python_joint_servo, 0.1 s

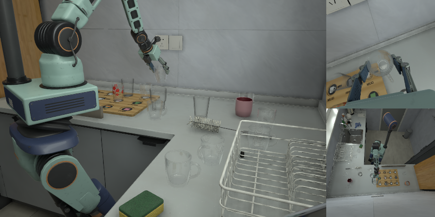R joints -14 41 12 104 41 -12 -44, 665 267 187, 66 24 -71, 35 -94 0, 74. Torso joints 381. Base. Camera -273 -868 447, 61 73 -31, 76 -65 -1
arm.servo_j([-0.249, 0.712, 0.216, 1.814, 0.716, -0.216, -0.765])
arm.gripper.move(0.074)
torso.move(0.381)
base.move(0.000, 0.000, 0.000)

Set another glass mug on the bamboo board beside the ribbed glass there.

arm.servo_j([-0.185, 0.717, 0.326, 1.808, 0.581, -0.167, -0.787])
arm.gripper.move(0.056)
